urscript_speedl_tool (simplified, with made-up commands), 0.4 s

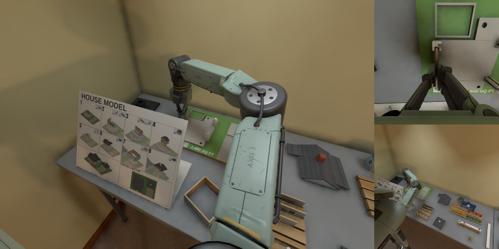R -26 487 601, 0 100 0, 90 0 -44, 3. Base. Camera 1318, 0 67 74, 100 0 0

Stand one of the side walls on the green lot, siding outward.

speedl(in_tool([0.000, 0.000, -0.001, 0.00, 0.00, 0.00]), a=5)
rq_move(224)
set_base([0.000, 0.000, 0.000])
